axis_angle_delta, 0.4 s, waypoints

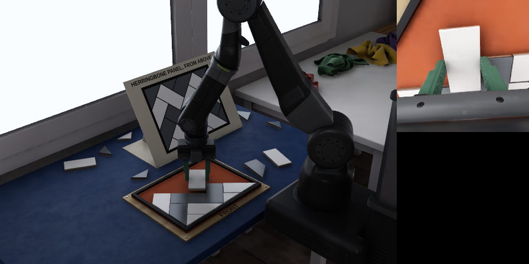R 409 150 47, 0 0 -100, -71 -71 0, 50. Base. Camera -539 1053 903, 63 -61 -47, -70 -72 -1

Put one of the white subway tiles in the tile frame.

position: 0.0 0.0 -0.3; rotation: -0.46 0.66 -0.59 0.2; gripper: 4.4
base: 0.0 0.0 0.0
